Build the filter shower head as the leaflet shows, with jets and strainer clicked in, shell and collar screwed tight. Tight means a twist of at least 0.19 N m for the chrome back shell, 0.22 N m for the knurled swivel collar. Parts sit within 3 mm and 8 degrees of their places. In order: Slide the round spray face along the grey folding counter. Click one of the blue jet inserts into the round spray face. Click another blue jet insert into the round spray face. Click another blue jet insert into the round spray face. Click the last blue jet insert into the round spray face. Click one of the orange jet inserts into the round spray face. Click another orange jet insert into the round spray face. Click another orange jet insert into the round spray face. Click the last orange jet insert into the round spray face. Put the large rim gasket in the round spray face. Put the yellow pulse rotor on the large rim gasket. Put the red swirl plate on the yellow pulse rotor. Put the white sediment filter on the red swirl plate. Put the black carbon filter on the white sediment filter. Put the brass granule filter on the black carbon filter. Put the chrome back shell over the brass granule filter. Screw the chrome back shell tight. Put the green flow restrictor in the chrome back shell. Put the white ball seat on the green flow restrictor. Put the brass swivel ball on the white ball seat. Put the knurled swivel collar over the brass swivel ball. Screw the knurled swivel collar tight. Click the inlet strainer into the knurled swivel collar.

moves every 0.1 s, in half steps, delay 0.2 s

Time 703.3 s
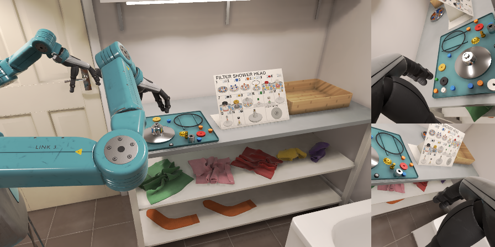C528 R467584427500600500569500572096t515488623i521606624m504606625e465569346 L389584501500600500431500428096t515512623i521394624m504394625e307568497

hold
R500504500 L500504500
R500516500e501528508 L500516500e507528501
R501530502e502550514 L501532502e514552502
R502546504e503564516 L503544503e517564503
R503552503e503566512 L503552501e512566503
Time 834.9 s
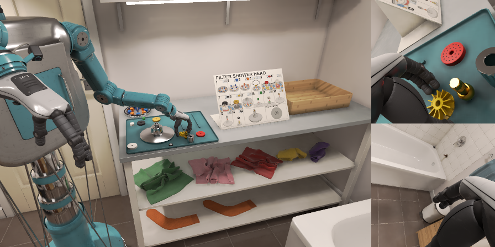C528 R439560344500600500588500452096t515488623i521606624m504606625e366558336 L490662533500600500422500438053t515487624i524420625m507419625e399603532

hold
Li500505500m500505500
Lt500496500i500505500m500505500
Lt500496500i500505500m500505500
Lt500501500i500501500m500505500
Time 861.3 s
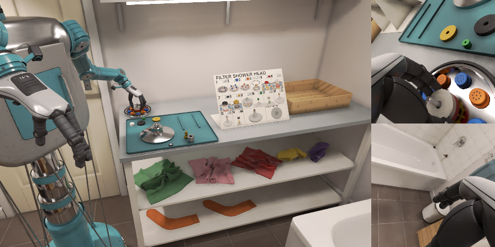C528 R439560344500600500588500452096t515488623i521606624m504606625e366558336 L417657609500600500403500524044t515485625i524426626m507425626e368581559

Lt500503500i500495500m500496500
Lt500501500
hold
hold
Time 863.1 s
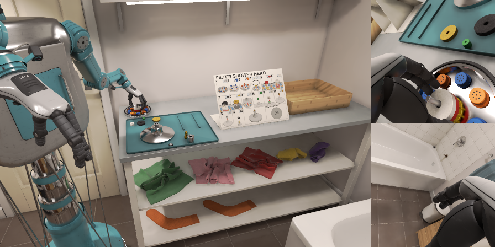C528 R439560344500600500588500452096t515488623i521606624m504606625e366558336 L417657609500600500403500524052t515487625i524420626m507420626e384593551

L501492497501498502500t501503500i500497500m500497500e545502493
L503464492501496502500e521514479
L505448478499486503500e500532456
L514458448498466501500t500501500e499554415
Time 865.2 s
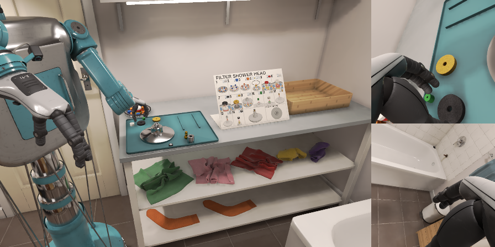C528 R439560345500600500588500452096t515488623i521606624m504606625e366558336 L429655567499600500434499424058t515490625i524417626m507417626e429595483

L502528499e497502503
L500526500e492506501
L500520500e494506501
L500512500e496504502
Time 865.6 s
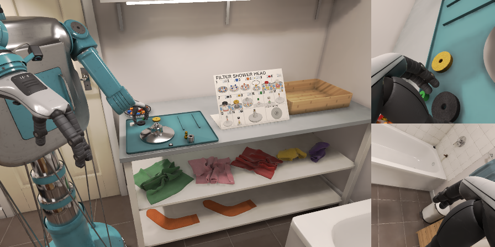C528 R439560345500600500588500452096t515488623i521606624m504606625e366558336 L429660567501600500434500424058t515490625i524417626m507417626e429595484

L500506500e498500501
hold
hold
Lt500496500i500504500m499505500
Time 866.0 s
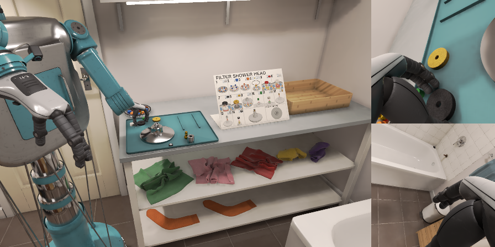C528 R439560344500600500588500452096t515488623i521606624m504606625e366558336 L429662567501600500434500424058t515490625i524417626m507417625e428596485

Lt500495500
Li500505500m500505500
Lt500496500i500505500m500505500
Lt500496500i500505500m500505500
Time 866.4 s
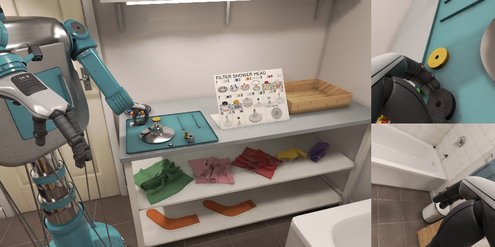C528 R439560344500600500588500452096t515488623i521606624m504606625e366558336 L429662567500600500434500424052t515488625i524420626m506421625e428596485

Lt500496500i500506500m500505500
Lt500495500i500506500m500505500
Lt499500500i500506500m500505500
Lt500498499i500502499m500501499
Lt500491499i499504499m500503499
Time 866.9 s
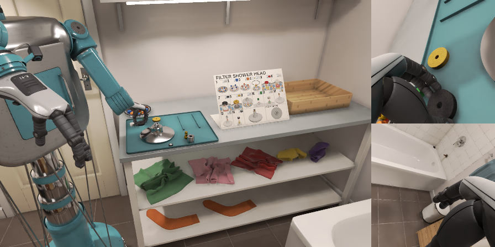C528 R439560344500600500588500452096t515488623i521606624m504606625e366558336 L429662567500600500434500424044t515485625i524427626m506426626e428596485

Lt501483497i499506498m500505498
Lt501482497i499507498m500506498
Lt502482497i499509498m500508498
hold
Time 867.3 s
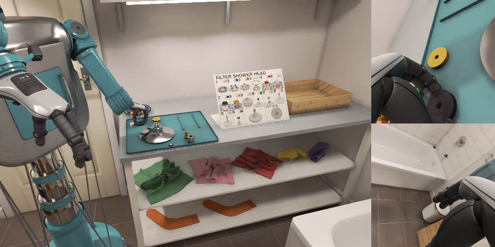C528 R439560344500600500588500452096t515488623i521606624m504606625e366558336 L429662567500600500434500424041t515484624i524428625m506428625e428596485

hold
L499474507
L496448520
L487436550e516502545
L478438582500498500500e512510580
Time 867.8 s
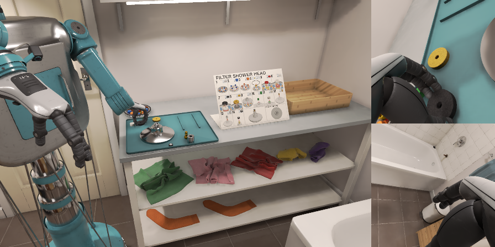C528 R439560344500600500588500452096t515488623i521606624m504606625e366558336 L429661567500600500434500424041t515484624i524428625m506428625e428596485

L472448605500496500500e499514606
L470462614500496500500e488512615
L469474617500496500500e477508615
L470484610e472502609
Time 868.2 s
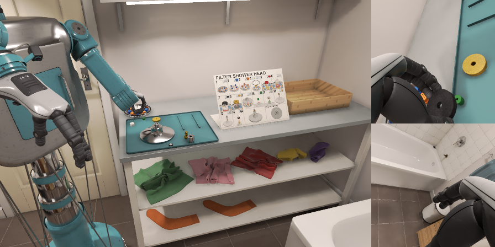C528 R439560344500600500588500452096t515488623i521606624m504606625e366558336 L425649579500600500435500424041t516484624i524428625m506428625e430597499

L477496589500498500500
L483504565
L491504533
hold
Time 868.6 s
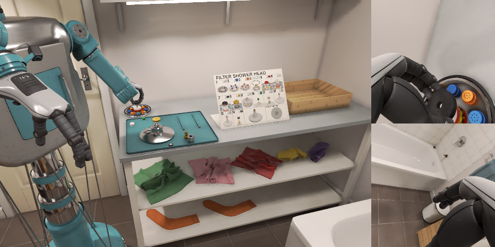C528 R439560345500600500588500452096t515488623i521606624m504606625e366558336 L419645605500600499437500422041t516484624i524428625m506428625e425598522

L500500500
hold
hold
hold
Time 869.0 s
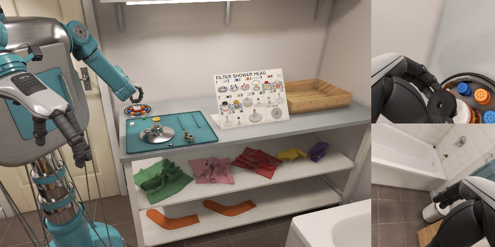C528 R439560344500600500588500452096t515488623i521606624m504606625e366558336 L418645609500600500437500422041t516484624i524428625m506428625e423598526

L500508500
L499516498e488510492
L499520498e480514489
L500520500e478512490
L500526500e474514490
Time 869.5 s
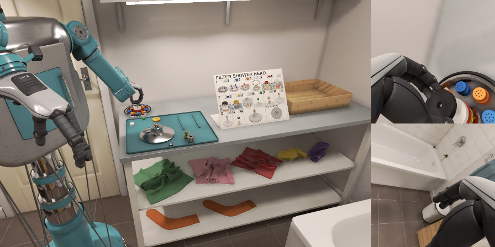C528 R439560344500600500588500452096t515488623i521606624m504606625e366558336 L418648609500600500437500422041t516484624i524428625m506428625e422599525

L500534500e466518489
L500528500e472516491
L500516500e480510494
hold
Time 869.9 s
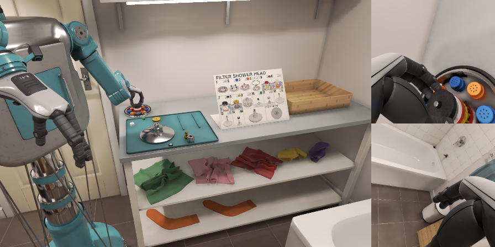C528 R439560345500600500588500452096t515488623i521606624m504606625e366558336 L418653609500600500437500422041t516484624i524428625m506428625e416602523

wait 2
Lt500491499i499504499m500504499
Lt499500500i500501500m500501500
Lt500501500i500499500m500499500
Lt500501500i500498500m500498500
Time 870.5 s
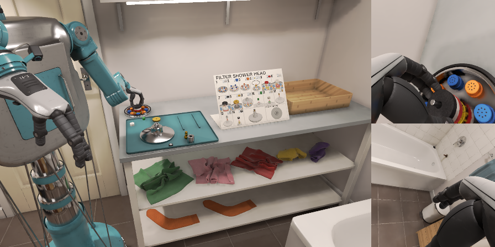C528 R439560344500600500588500452096t515488623i521606624m504606625e366558336 L418655609500600500437500422041t515484624i524428625m506428625e413603523

Lt500502500i500498500m500498500
Lt500502500i500497500m500497500
Lt500504500i500496500m500496500
Lt500502500i500495500m500495500
Lt500499500m500496500
hold
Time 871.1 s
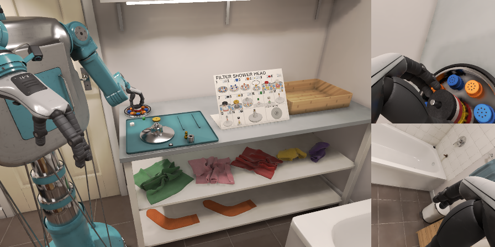C528 R439560345500600500588500452096t515488623i521606624m504606625e366558336 L418655609500600500437500422049t515488624i524424625m506424625e413603523

hold
hold
L502472499
L510446489t500502500i499497500m500497500
L541454460500504500500i499496500
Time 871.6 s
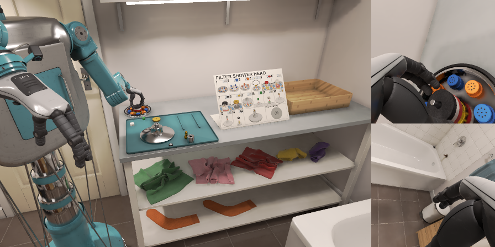C528 R439560345500600500588500452096t515488623i521606624m504606625e366558336 L418654609500600500437500422052t515487624i524420625m507420625e413603523

L573478428500510500500i500497500e543496430
L589498410500514500500e545492414
L590510407500516500500t500501500e537490411
L589522410500516500500
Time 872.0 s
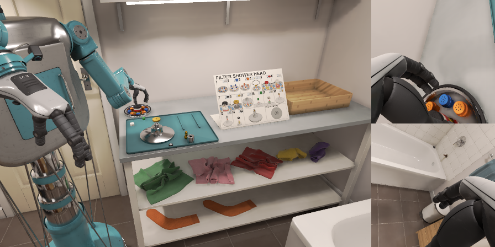C528 R439560345500600500588500452096t515488623i521606624m504606625e366558336 L428646599500600500434501425057t515489624i524417625m507417625e419602515

L583530417500514500500
L565534436500510500500
L542536457
L520524480
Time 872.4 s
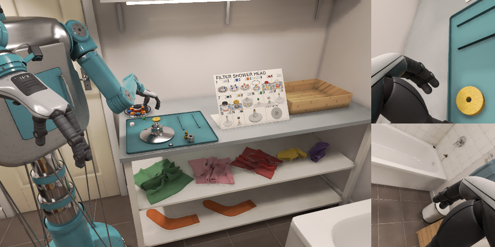C528 R439560344500600500588500452096t515488623i521606624m504606625e366558336 L444650582500600501427501432058t515490624i524417625m507417625e425600497

hold
hold
L500500500
hold
L500508500
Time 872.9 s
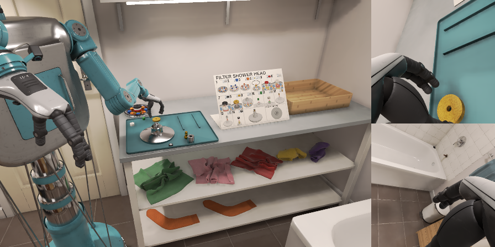C528 R439560345500600500588500452096t515488623i521606624m504606625e366558336 L450655576500600501426501433058t515490624i524417625m507417625e425599492

L500520500498502501500e501500506
L501528502
L501528502
L500524500
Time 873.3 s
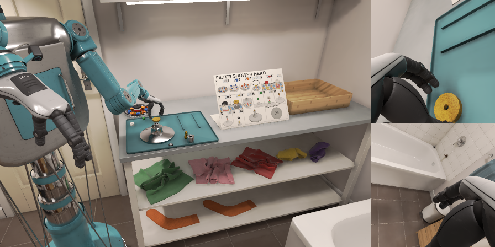C528 R439560344500600500588500452096t515488623i521606624m504606625e366558336 L450658576500600500425500434058t515490624i524417625m507417625e425600492

L497518499
L499512498
L500506500
hold
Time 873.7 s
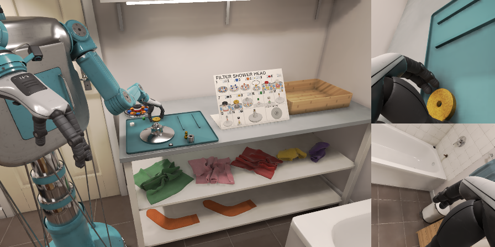C528 R439560344500600500588500452096t515488623i521606624m504606625e366558336 L450662577500600500425500434058t515490624i524417625m507417625e424600494

hold
Lt500495500i500505500m500505500
hold
Lt500495500i500505500
Lt500495500i500505500m500505500
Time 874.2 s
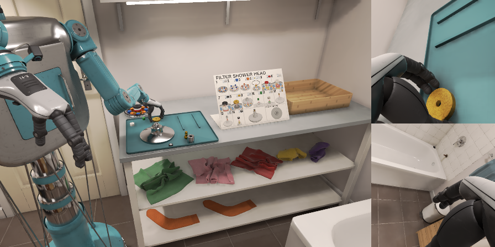C528 R439560344500600500588500452096t515488623i521606624m504606625e366558336 L450662577500600500425500434054t515488624i524419625m507419625e423601494

Li500505500m500505500
Lt500496500i500505500
Lt499500500i500505500m500505500
Lt500498500i500501500m500501500
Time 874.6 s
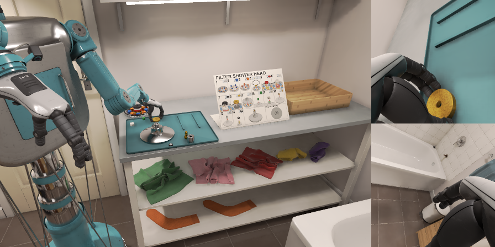C528 R439560344500600500588500452096t515488623i521606624m504606625e366558336 L450662577500600500425500434045t515484624i524424625m506424625e423601494

Lt500491499i499503499m500503499
Lt501484498i499505499m500505499
Lt501482497i499506499m500506498
Li499508499m500508498
Lt501483497
hold
